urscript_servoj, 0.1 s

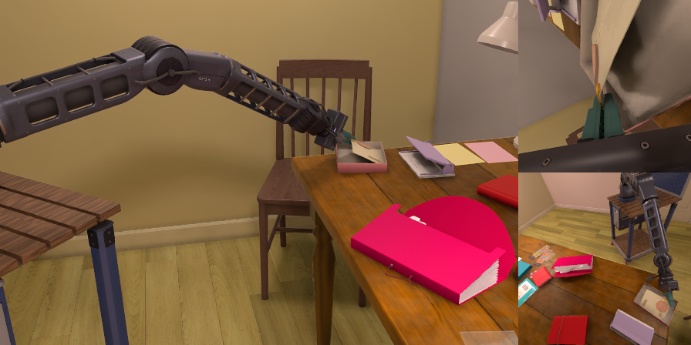R joints -68 76 6 45 -59 3 -36, 547 1022 45, 29 79 -54, -19 -50 -84, 2. Camera 1287 -644 689, -50 78 -38, 85 53 -4
servoj([-1.1785, 1.3340, 0.1027, 0.7803, -1.0266, 0.0449, -0.6367])
rq_move(249)

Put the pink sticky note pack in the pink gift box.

servoj([-1.1824, 1.3423, 0.0997, 0.7801, -1.0257, 0.0480, -0.6355])
rq_move(219)
